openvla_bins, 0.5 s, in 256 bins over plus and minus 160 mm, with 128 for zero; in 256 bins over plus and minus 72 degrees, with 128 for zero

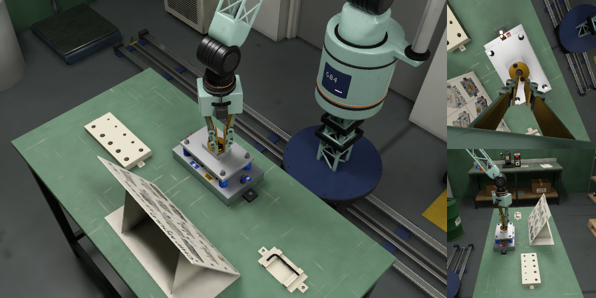R -8 -13 1409, 1 66 75, 99 -9 7, 18. Base. Camera 1198, -1 -66 -75

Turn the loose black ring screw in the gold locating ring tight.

135 125 131 127 76 70 26 128 128 128
